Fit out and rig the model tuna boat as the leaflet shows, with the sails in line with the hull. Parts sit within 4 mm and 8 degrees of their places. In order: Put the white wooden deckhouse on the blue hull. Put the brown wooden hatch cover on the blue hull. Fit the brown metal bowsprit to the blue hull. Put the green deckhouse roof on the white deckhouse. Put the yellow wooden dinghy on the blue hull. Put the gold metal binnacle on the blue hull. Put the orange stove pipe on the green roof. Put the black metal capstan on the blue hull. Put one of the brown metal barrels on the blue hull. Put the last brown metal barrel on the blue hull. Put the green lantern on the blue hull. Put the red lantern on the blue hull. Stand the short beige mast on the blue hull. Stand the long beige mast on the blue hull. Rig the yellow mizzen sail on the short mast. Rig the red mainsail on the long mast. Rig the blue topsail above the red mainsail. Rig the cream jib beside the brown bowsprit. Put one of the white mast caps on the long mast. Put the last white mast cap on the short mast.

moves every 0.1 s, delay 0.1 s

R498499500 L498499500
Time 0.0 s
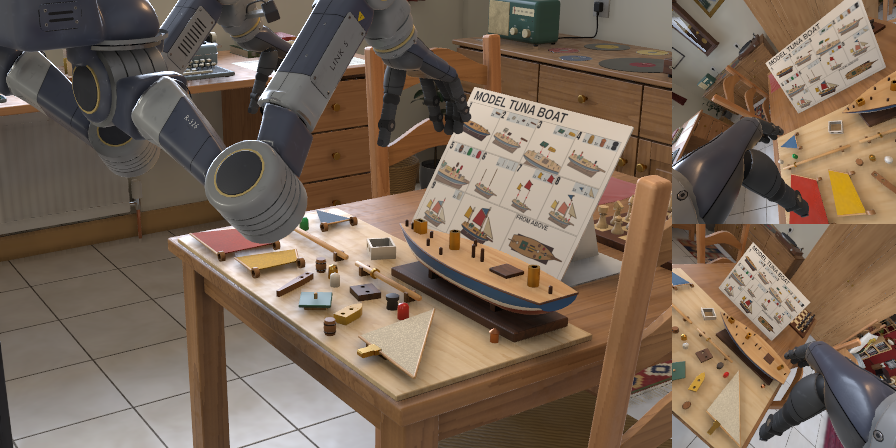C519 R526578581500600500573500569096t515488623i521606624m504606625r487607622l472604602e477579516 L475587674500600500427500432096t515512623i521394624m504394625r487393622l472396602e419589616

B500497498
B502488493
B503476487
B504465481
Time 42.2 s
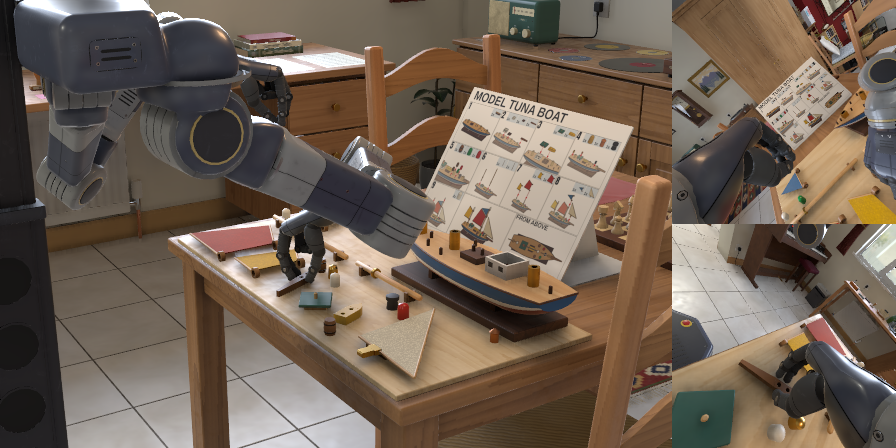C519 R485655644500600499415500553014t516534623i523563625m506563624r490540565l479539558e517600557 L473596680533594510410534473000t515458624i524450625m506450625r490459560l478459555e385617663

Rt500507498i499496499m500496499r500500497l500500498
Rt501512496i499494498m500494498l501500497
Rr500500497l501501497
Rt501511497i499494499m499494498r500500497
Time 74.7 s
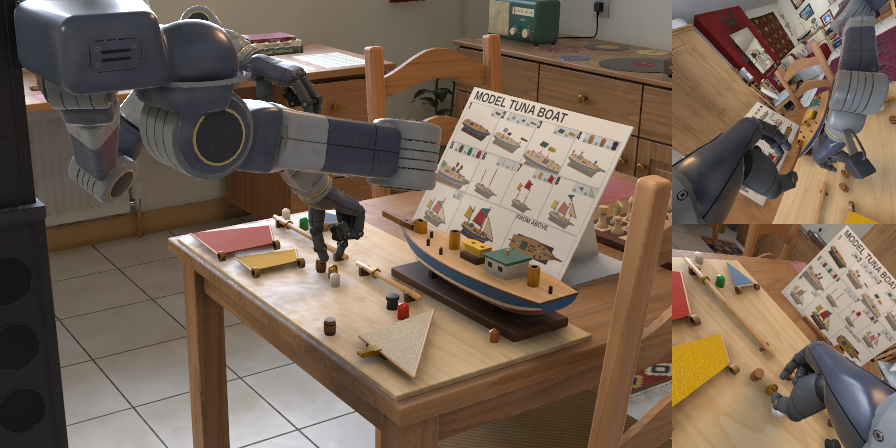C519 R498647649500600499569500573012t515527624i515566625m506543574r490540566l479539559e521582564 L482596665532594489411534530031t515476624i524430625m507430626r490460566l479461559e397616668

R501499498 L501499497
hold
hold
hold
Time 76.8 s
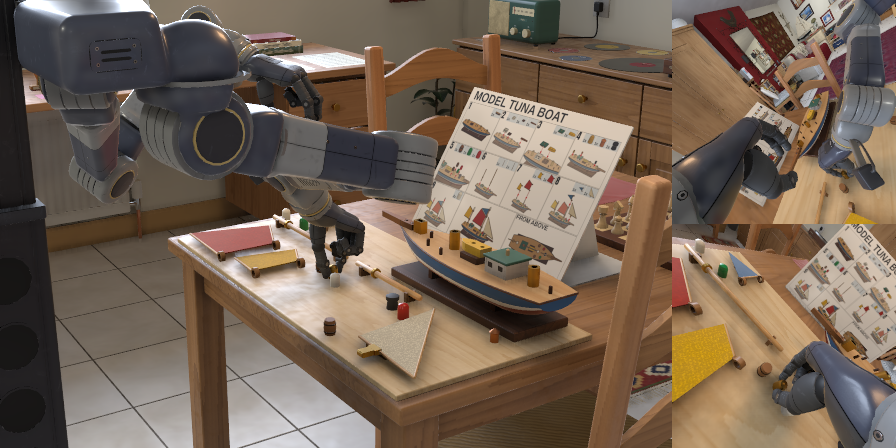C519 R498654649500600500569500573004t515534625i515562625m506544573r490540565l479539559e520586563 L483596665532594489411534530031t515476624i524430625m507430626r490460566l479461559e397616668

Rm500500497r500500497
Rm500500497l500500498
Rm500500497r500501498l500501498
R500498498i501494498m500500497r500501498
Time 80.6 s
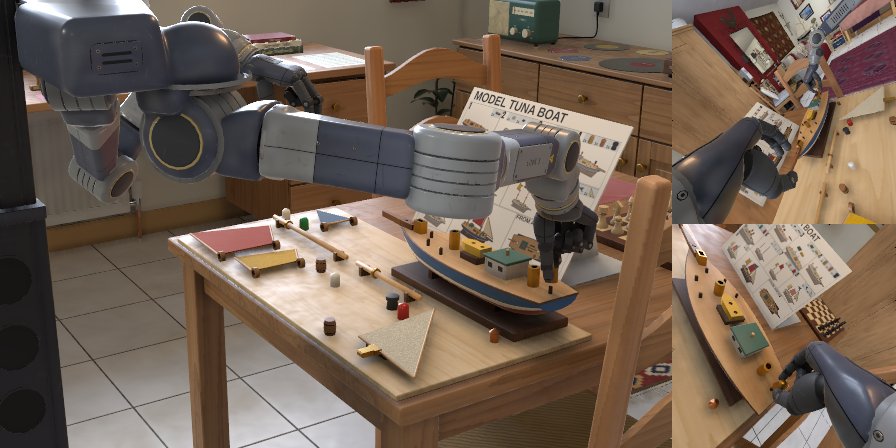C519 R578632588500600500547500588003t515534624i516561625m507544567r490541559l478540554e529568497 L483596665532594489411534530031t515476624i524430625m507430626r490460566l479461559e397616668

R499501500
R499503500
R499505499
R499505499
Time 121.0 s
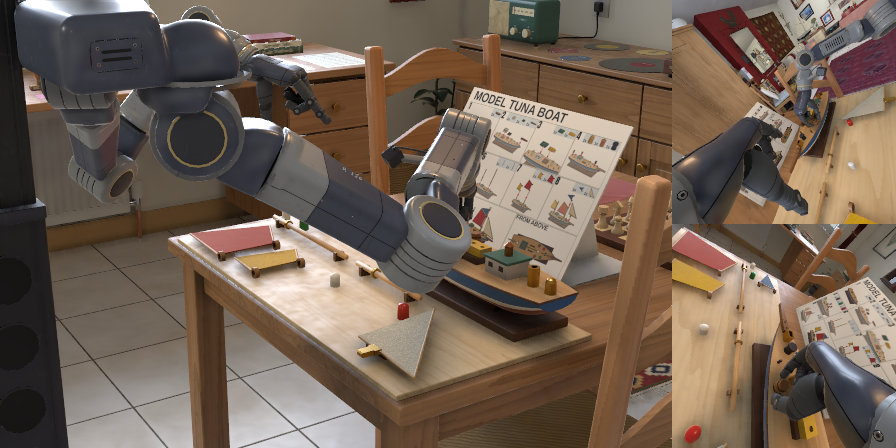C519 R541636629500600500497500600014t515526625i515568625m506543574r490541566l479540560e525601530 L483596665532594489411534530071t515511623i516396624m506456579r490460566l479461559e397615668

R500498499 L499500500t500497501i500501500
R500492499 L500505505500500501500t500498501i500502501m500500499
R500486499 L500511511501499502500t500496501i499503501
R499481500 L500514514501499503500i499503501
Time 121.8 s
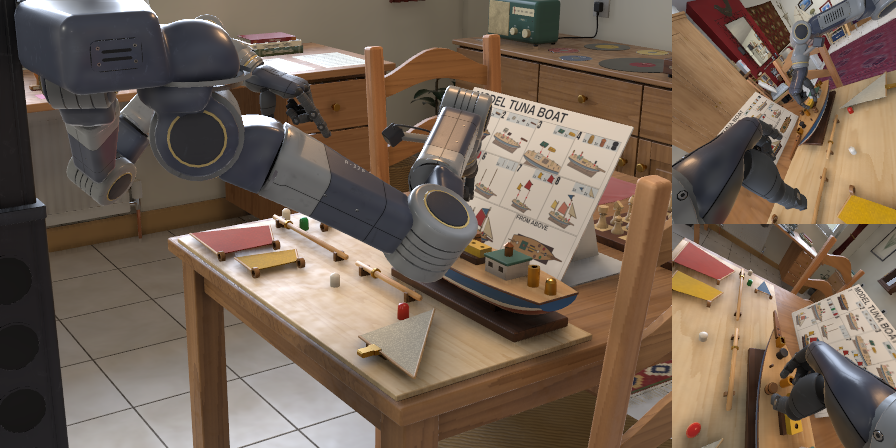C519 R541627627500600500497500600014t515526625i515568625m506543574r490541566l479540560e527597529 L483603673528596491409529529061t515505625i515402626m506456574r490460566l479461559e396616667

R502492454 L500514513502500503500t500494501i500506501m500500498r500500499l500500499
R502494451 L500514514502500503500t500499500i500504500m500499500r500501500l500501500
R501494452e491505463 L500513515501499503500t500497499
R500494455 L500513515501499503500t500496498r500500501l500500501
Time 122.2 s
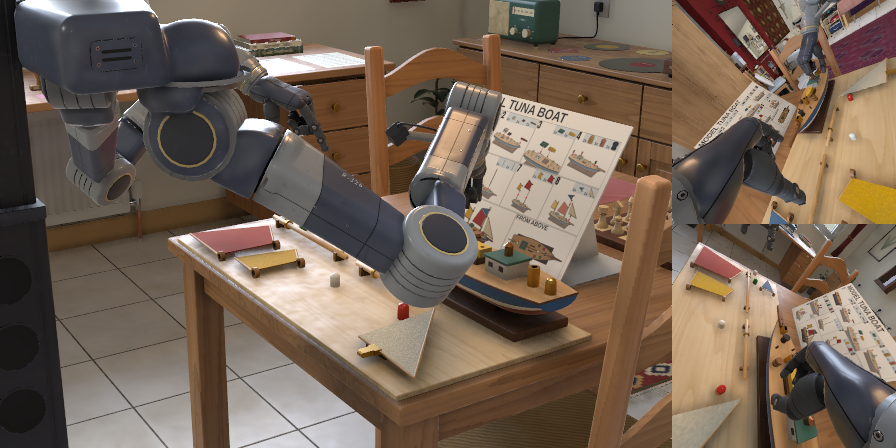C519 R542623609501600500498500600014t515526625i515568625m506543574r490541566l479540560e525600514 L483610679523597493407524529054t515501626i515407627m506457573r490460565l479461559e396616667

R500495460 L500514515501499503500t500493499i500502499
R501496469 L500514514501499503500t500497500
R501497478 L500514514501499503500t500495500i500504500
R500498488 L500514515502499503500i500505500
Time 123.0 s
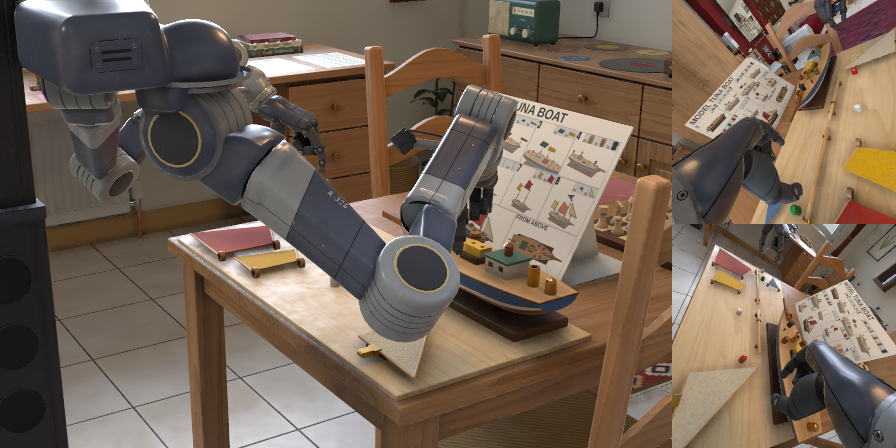C519 R543620589500600500497500600014t515526625i515568625m506543574r490541566l479540560e519602499 L483623693514599495405515526041t515491624i515415625m506456574r490460566l479461560e398615669

L500514514502499503500t500496500i500505500
L500514515502499503500i500505500
L500514515501499503500t500497500i500505500e502493506
L500514514501499503500t500497500i500505500
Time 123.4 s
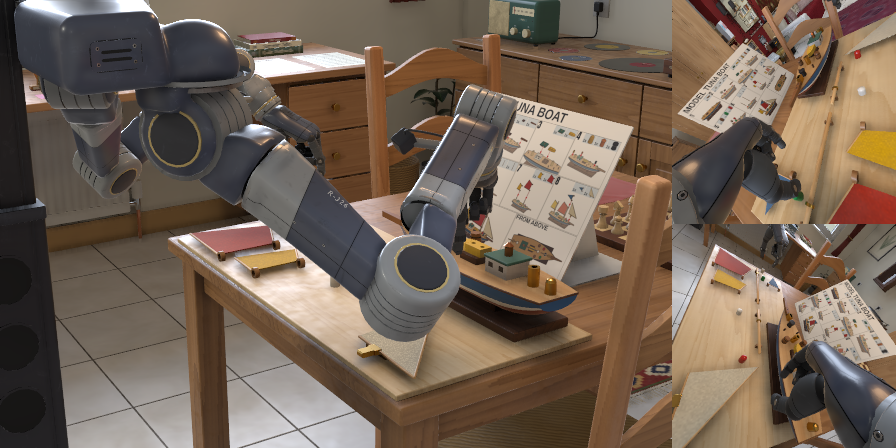C519 R543620589500600500497500600014t515526625i515568625m506543574r490541566l479540560e519602499 L483629700509600497404510525033t515487624i515421625m506456574r490460566l479461560e399614670

R499500499 L500514515501499503500t500496500i500505500
L500514514501499503500t500496500i500505500
L500514514501499503500t500496500i500505500
L500514515502500503500t500496500i500505500
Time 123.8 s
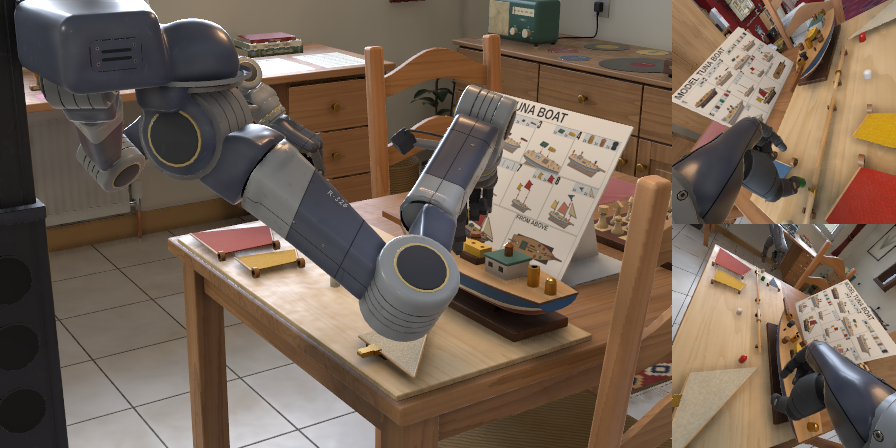C519 R543620589500600500497500600014t515526625i515568625m506543574r490541566l479540560e519602499 L483636707504600498403505524026t515483624i515427625m506456574r490460566l479461560e400611672

L500515514502500503500t500496500
L499517509501499502500t500495500
L499518504t500495500
L500512500t500496499i500505499r500500499l500500499
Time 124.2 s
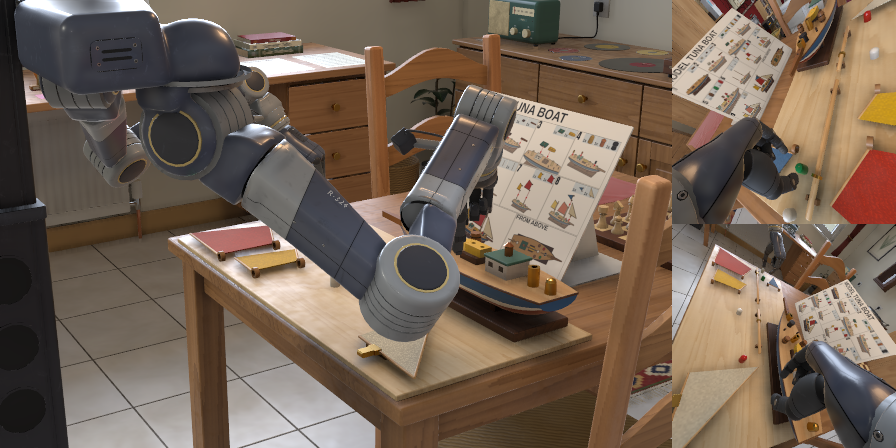C519 R543620589500600500497500600014t515526625i515568625m506543574r490541566l479540560e519602499 L483643713500600500403500524019t515478624i515432625m506456574r490460566l479461560e403610673

Lt500498500i500501500
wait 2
Ll500500501
Lr500500501
L499499500
hold
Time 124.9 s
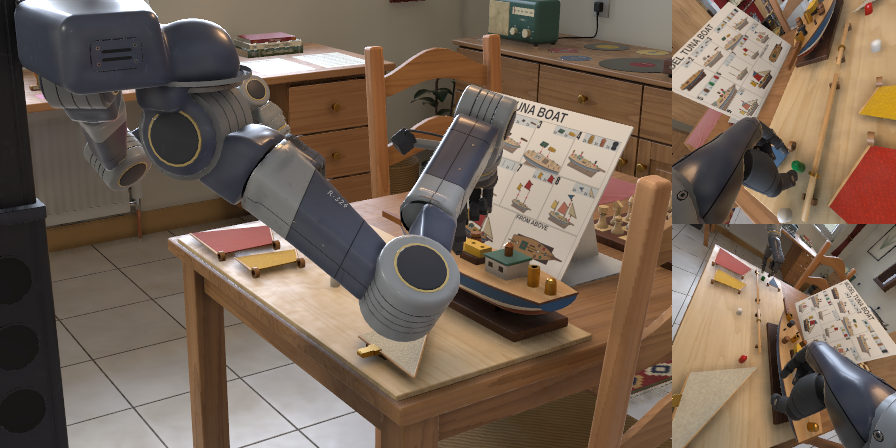C519 R543620589500600500497500600014t515526625i515568625m506543574r490541566l479540560e519602499 L483646713500600500403500523015t515474625i515433625m506456574r490460566l478461560e403611672

hold
L499499499
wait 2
L499504499
L499510499t500498500i500501500
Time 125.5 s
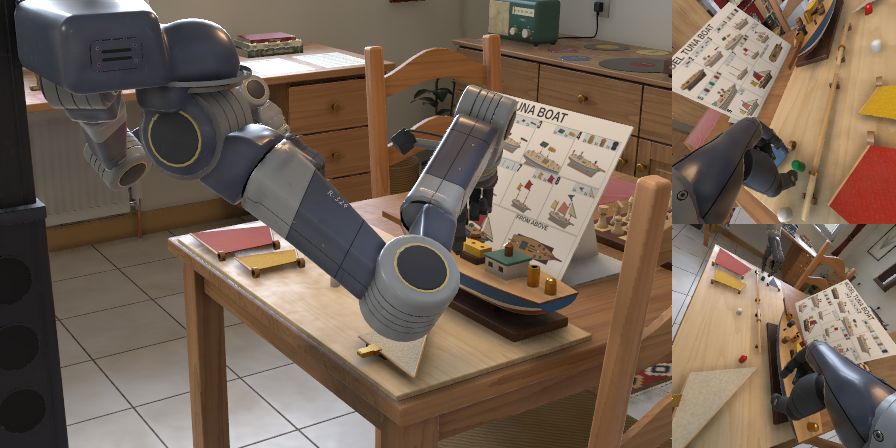C519 R543620589500600500497500600014t515526625i515568625m506543574r490541566l479540560e519602499 L483646713500600500403500523015t515474625i515433625m506456574r490460566l478461560e403611672

L499513499t500499500
L500512499
L500511499t500495499i500505499m500500499r500500499l501500499
L499510500t500499500i499500500m500501500l501500500
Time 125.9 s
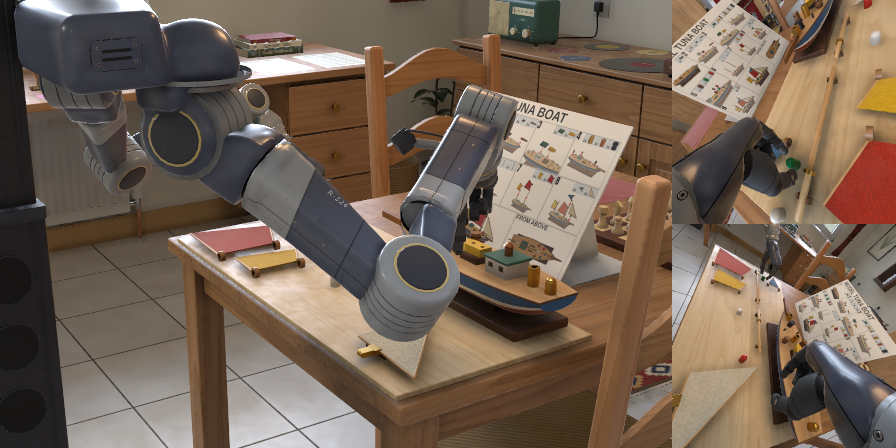C519 R543620589500600500497500600014t515526625i515568625m506543574r490541566l479540560e519602499 L483651713500600500403500523013t515473625i516433625m506456574r490460566l478461560e403613671

L499506500t500495499i500504499m500500499l500500499
Lt500501500i500499500m500500501l500500501
Ll500500501
Lt500498501i500502501l501500500
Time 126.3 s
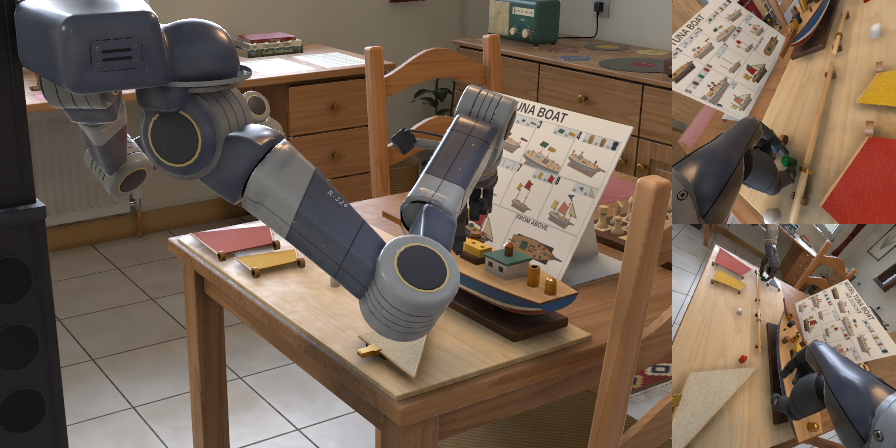C519 R543620589500600500497500600014t515526625i515568625m506543574r490541566l479540560e519602499 L483654713500600500403500523009t515470624i516436625m506456574r490460566l479461560e404613670

L499500499
Lt500495500i500505500
Li501506500
Lt500495499i501505499m500500499
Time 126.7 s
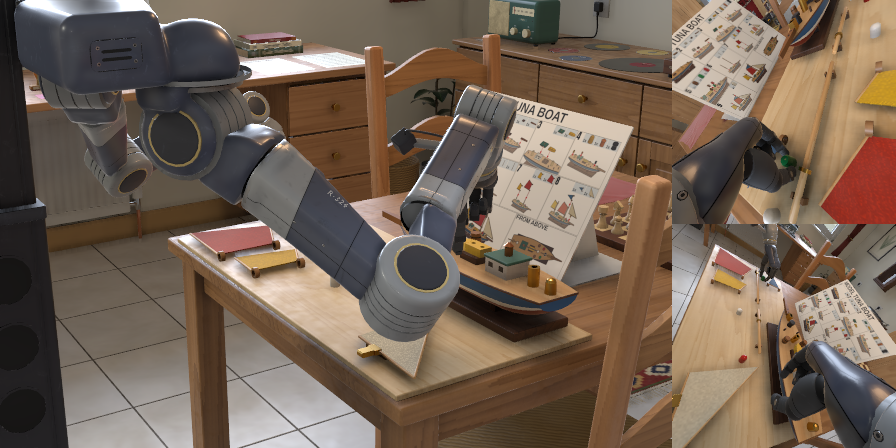C519 R543620589500600500497500600014t515526625i515568625m506543574r490541566l479540560e519602499 L483654713500600500403500523006t515468625i515438626m506456574r490460566l479461560e403613670

Lt500493498i501507498m500500497r500499498l500500498
Lr500500497
Lt501491498i501508498m500500497r500500497l500500497
Lm500500497r500500497
Lm500500497l500500498
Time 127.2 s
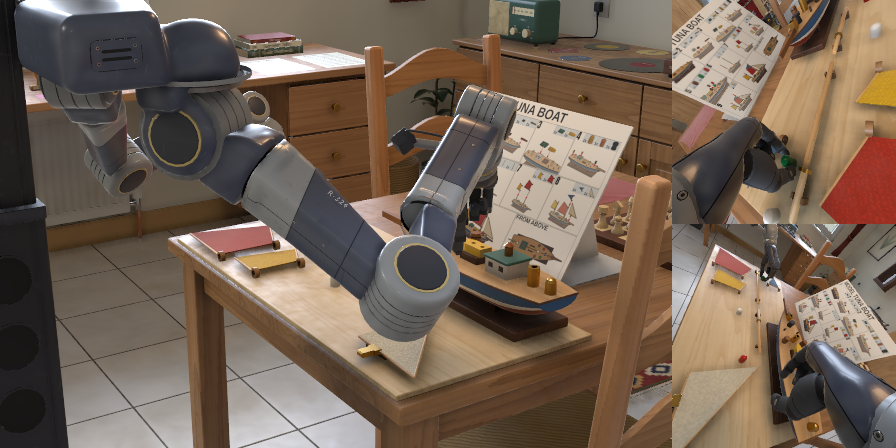C519 R543620589500600500497500600014t515526625i515568625m506543574r490541566l479540560e519602499 L483654713500600500403500523005t515468625i516439626m506456571r490460563l479461557e403613670

hold
L500497499t501492498m500500497r500499498l500499498
L501488498
L503478496500499500500e499493506
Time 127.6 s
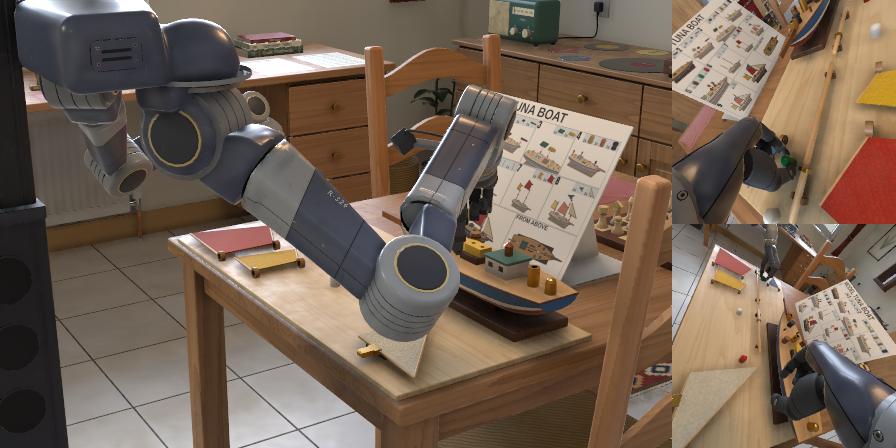C519 R543620589500600500497500600014t515526625i515568625m506543574r490541566l479540560e519602499 L483654713500600500403500523005t515467625i516439626m506456568r490460560l479460555e403613670

L511473488500496500500e500495504
L521472478500492500500e504500501
L528473470500490500500e508501499
L530473468500489500500
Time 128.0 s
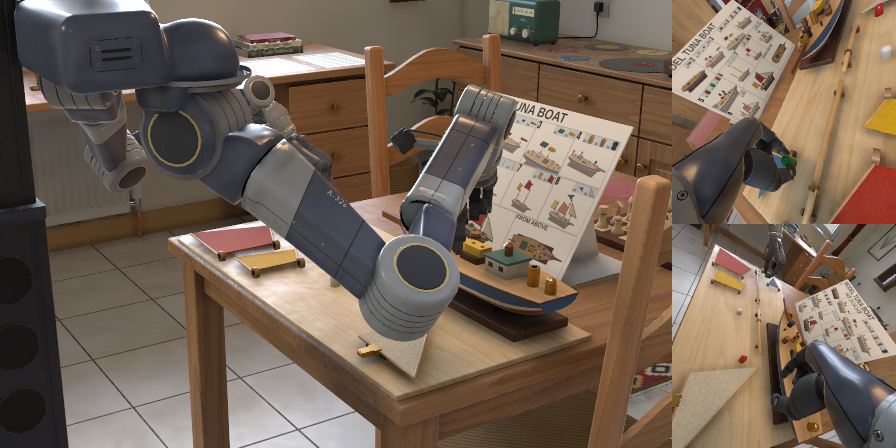C519 R543620589500600500497500600014t515526625i515568625m506543574r490541566l479540560e519602499 L488644708500600500401500517005t515467625i516439626m506456567r491459559l479460554e404612671

L531472468500489500500
L531472468500488500500
L531474468500488500500
L532477467500488499500
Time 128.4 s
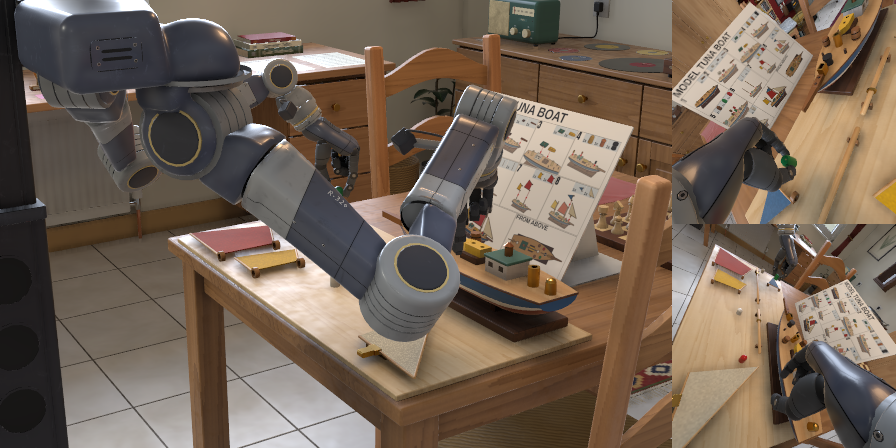C519 R543620589500600500497500600014t515526625i515568625m506543574r490541566l479540560e519602499 L502632695500600500400500500005t515467625i516439626m506456567r491459559l479460554e410611672

L534480465500488499500e528490503
L535485464500488500500e531489502
L535490464500488500500e534490497
L535495463500488500500e536492493
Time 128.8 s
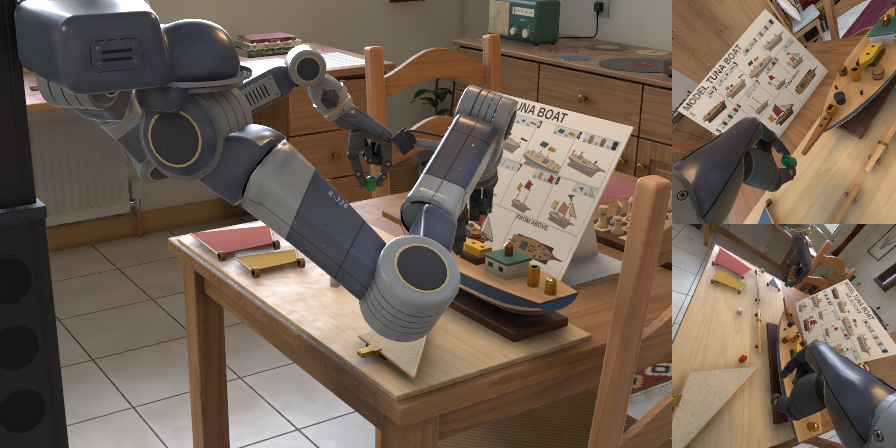C519 R543620589500600500497500600014t515526625i515568625m506543574r490541566l479540560e519602499 L517624680500600500402500482005t515467625i516439626m506456567r491459559l479460554e422607673

L535500463500488499500e537492489
L535505463500488499500e537493486
L536507464500488499500
L535508464500488500500
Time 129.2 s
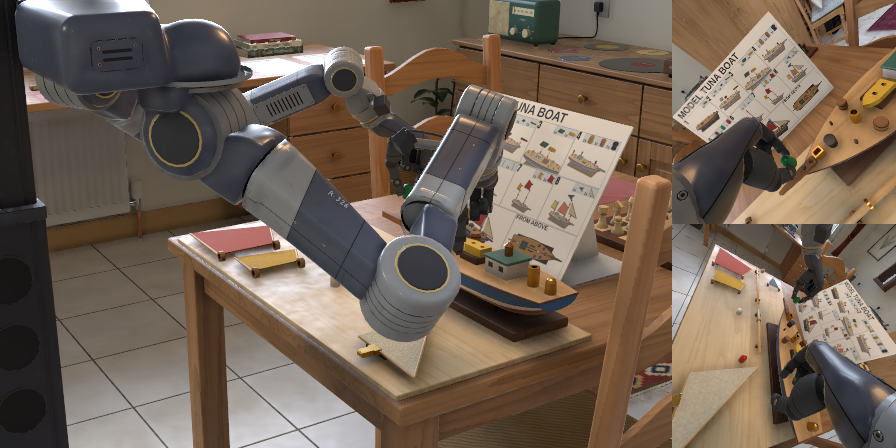C519 R543620589500600500497500600014t515526625i515568625m506543574r490541566l479540560e519602499 L533624664500600500406500465005t515467625i516439626m506456567r491459559l479460554e437604668

L532508466500489500500
L528508470500491499500
L518511481500494499500
L507512492
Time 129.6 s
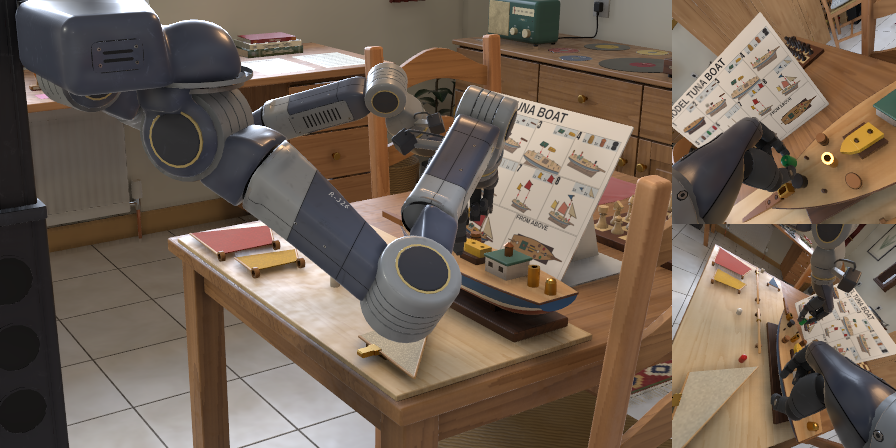C519 R543620589500600500497500600014t515526625i515568625m506543574r490541566l479540560e519602499 L547628649500600500413500450005t515467625i516439626m506456567r491459559l479460554e452601658

L501509498
hold
hold
L498499500
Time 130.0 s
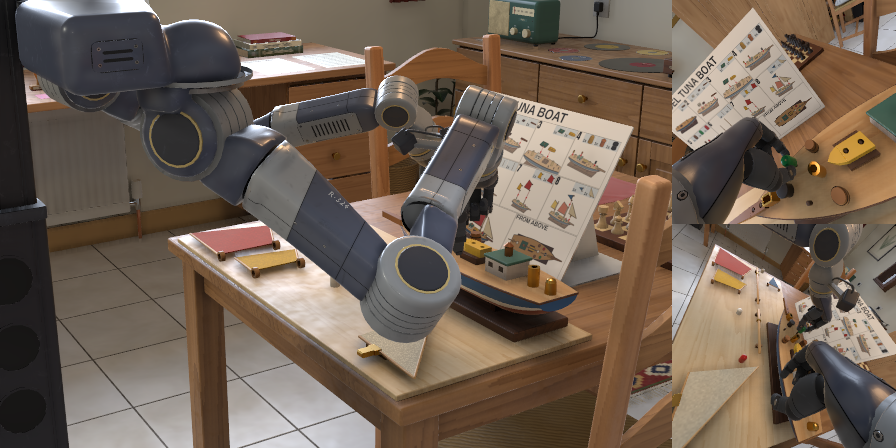C519 R543620589500600500497500600014t515526625i515568625m506543574r490541566l479540560e519602499 L550632647500600500414500448005t515467625i516439626m506456567r491459559l479460554e454602656

L498499500500499500500
L498501501
L498502502
L498503502
L499504501e499498502
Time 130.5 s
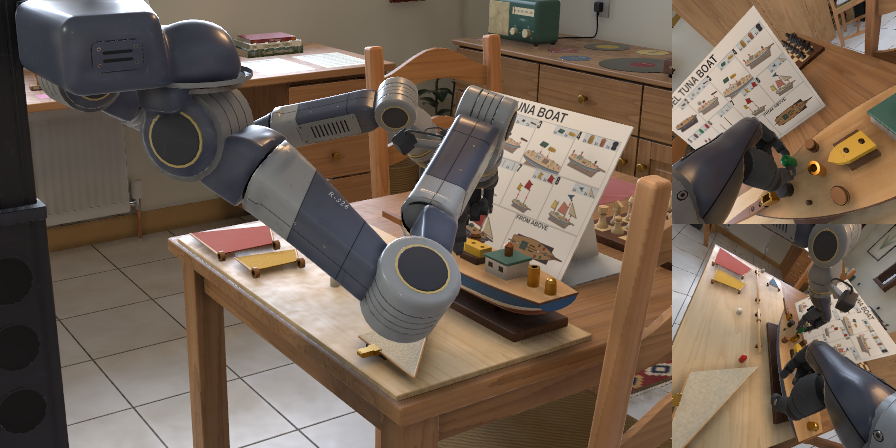C519 R543620589500600500497500600014t515526625i515568625m506543574r490541566l479540560e519602499 L549632647500600500415500447005t515467625i516439626m506456567r491459559l479460554e454602656

L499504500
L499503500
L498502500
hold
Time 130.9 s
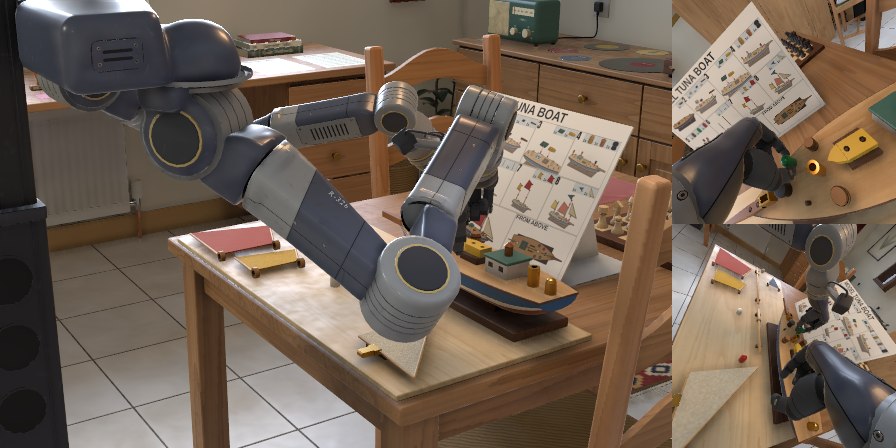C519 R543620589500600500497500600014t515526625i515568625m506543574r490541566l479540560e519602499 L549634647500600500415500447005t515467625i516439626m506456567r491459559l479460554e453602657

hold
L499499500
L499500500
L499503500
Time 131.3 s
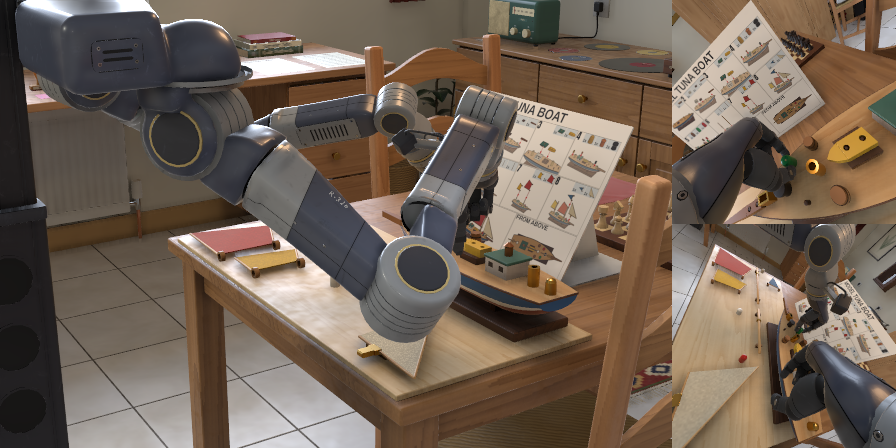C519 R543620589500600500497500600014t515526625i515568625m506543574r490541566l479540560e519602499 L549634647500600500415500447005t515467625i516439626m506456567r491459559l479460554e453602657

L499506500t501494499i500506498
L499504500t500498500i500502500
Lt500501500i500499500
Lt500502500i500498500
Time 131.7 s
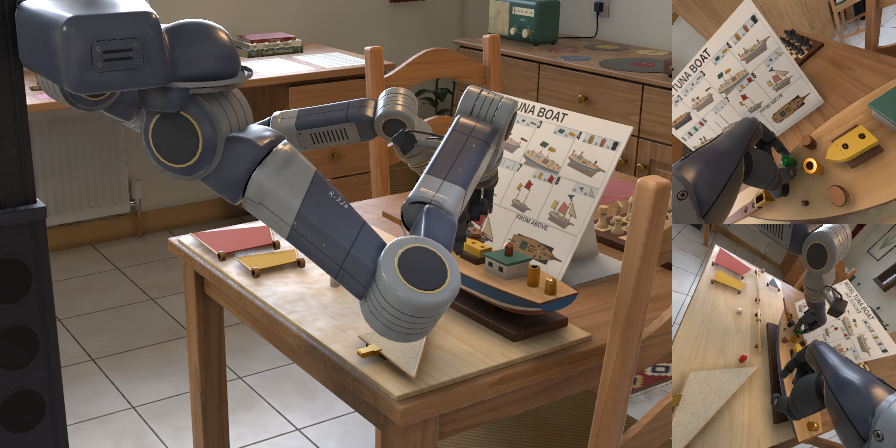C519 R543620589500600500497500600014t515526625i515568625m506543574r490541566l479540560e519602499 L549636647500600500415500447006t516468625i515438626m506456567r491459559l479460554e453603656

Lt500503500i500497500
Lt500504500i500496500
Lt500504499i500495499m500500502r500500502l500500502
Li500497499r500501504l500502503
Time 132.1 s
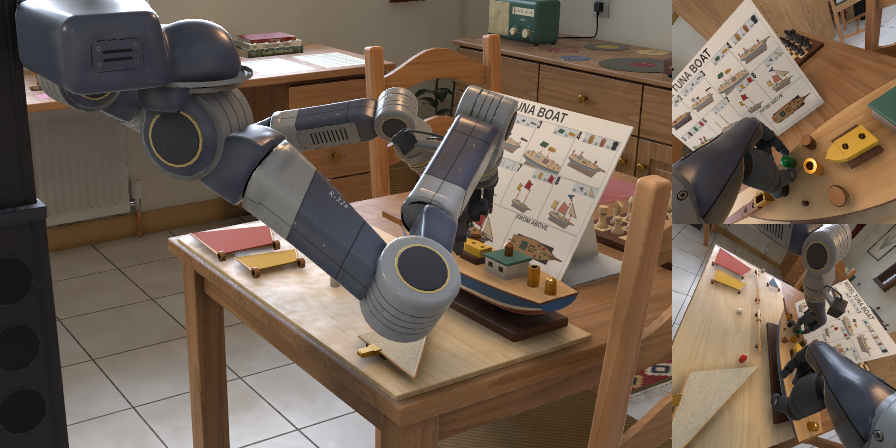C519 R543620589500600500497500600014t515526625i515568625m506543574r490541566l479540560e519602499 L549636647500600500415500447011t515471625i516435626m506456566r491459559l479460554e453603656

Lm500500502r500501504
Li499500500m500500502r500500504l501501503
Lm500500502r500500502
Li500501500m500500502r499500502
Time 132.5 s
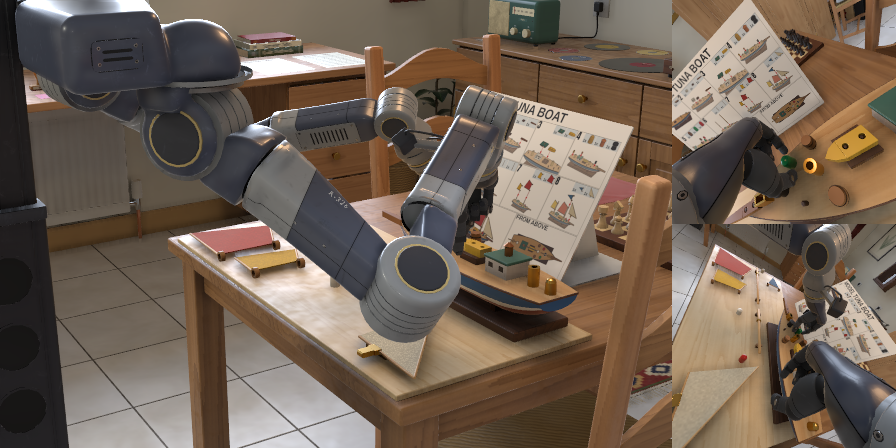C519 R543620589500600500497500600014t515526625i515568625m506543574r490541566l479540560e519602499 L549636647500600500415500447015t515474624i515432625m506456569r491460564l479462558e453603656

Li500501500m500500502l500499501
Lm500500502
Lm500500502
Lm500500502
Lm500500502
hold
L498500501
hold
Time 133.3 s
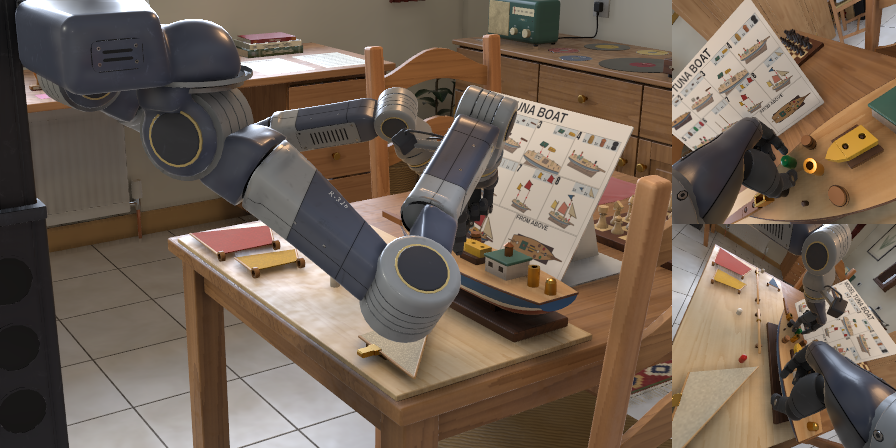C519 R543620589500600500497500600014t515526625i515568625m506543574r490541566l479540560e519602499 L549636647500600500415500447014t515474624i515433626m507457574r490460566l479461559e453603656

hold
hold
R493507506500505500500 L499491500
R486515513500511500500 L499483500
R481521518500515500500 L498477500t500499500
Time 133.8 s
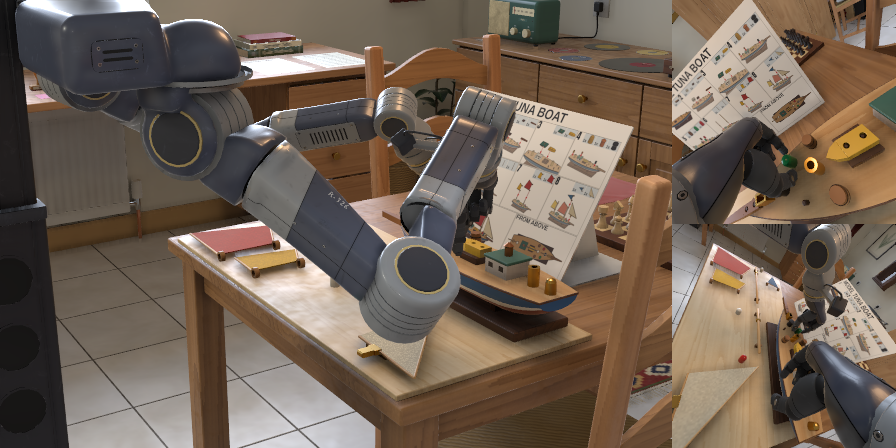C519 R542622589500600500500500600014t515526625i515568625m506543574r490541566l479540560e518603499 L549635648500600500415500447014t515474624i515433626m507457574r490460566l479461559e453603656

R478525521500518500500 L496475503
R477526522500519500500e491517511 L490475515
R477526522500518499500 L482477528
R477525521500518499500 L476478537e481496521
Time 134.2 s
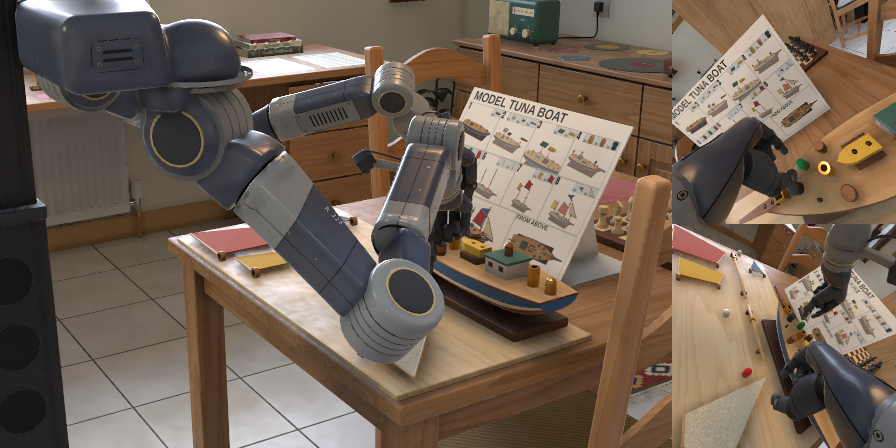C519 R534632598499600500526501597014t515526625i515568625m506543574r490541566l479540560e514611503 L548625650500600500415500447013t515473624i515433626m507457574r490460566l479461559e453599659

R479525520500516500500 L473479540e479496522
R486523513500511500500 L472479542e478496520
R494520505 L473480542e479496518
R498512500 L474479541e480495516
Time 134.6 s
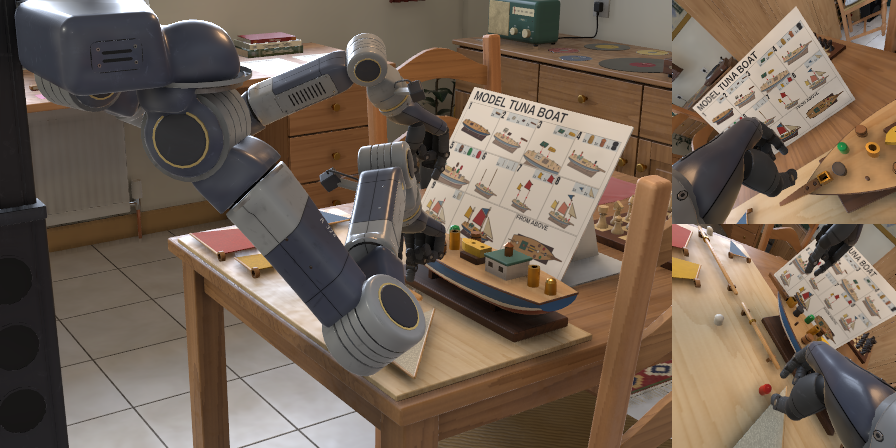C519 R526643606499600499546501589014t515526625i515568625m506543574r490541566l479540560e509618509 L537616667500600500415500447013t515473624i515433626m507457574r490460566l479461559e444598668

L474480540e481493515
L475480538
L476482535
L481486528
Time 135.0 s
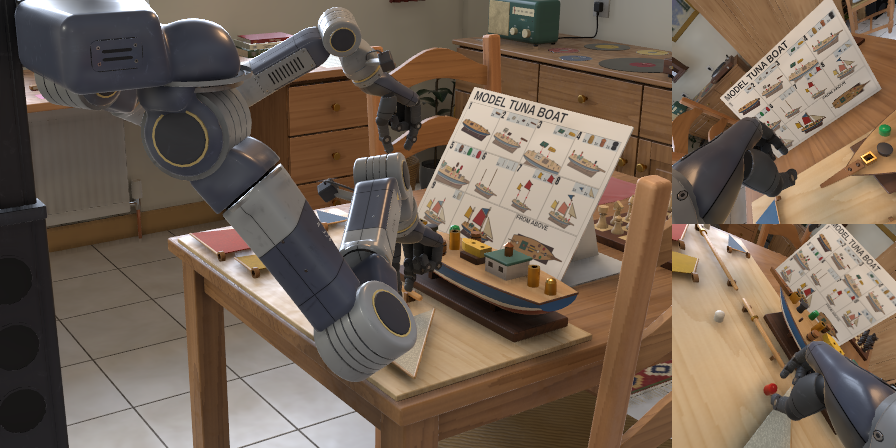C519 R525646606500600500547501588014t515526625i515568625m506543574r490541566l479540560e507619509 L526607685500600500415500447013t515473624i515433626m507457574r490460566l479461559e435595675

L487490520
L493494509
hold
hold
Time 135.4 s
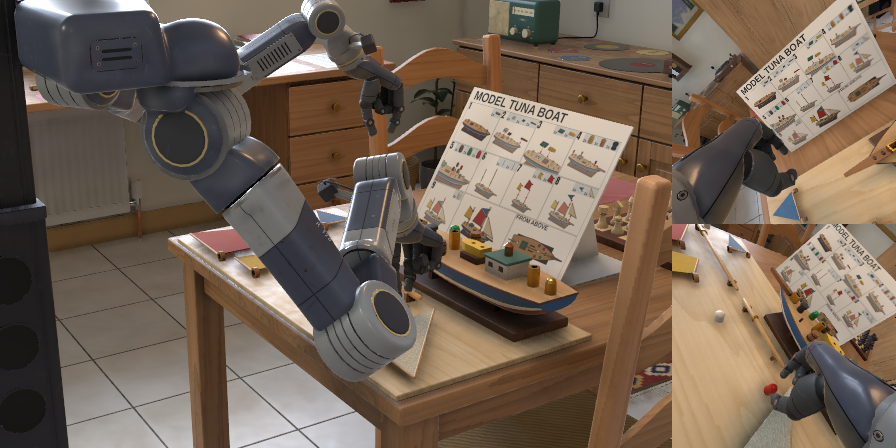C519 R525646606500600500547501588014t515526625i515568625m506543574r490541566l479540560e507619509 L520603694500600500415500448013t515473624i515433626m507457574r490460566l479461559e432594677

hold
hold
hold
L500500499
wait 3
R499505499
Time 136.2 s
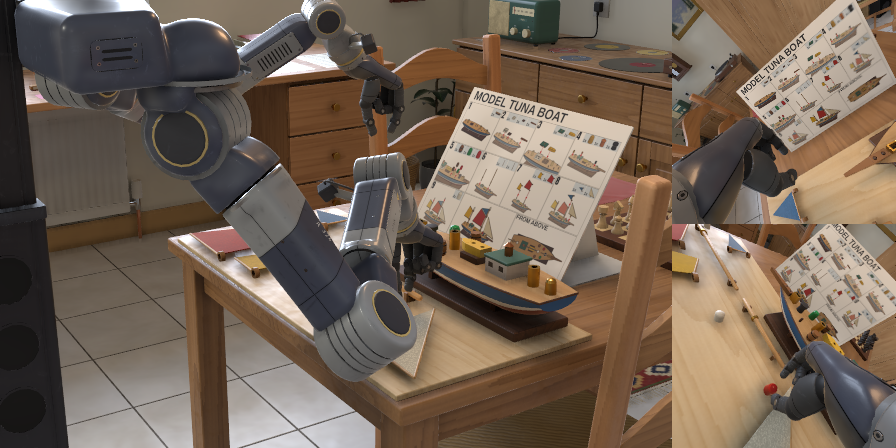C519 R525646606500600500547501588014t515526625i515568625m506543574r490541566l479540560e507619509 L520603694500600500415500447013t515473624i515433626m507457574r490460566l479461559e432594677

R500510499501501499500t500501499i500501500
R500512500i499499500
R499512500500500500500t500502500i499497500
R499512499t500504500i500497500r500500499l500500499
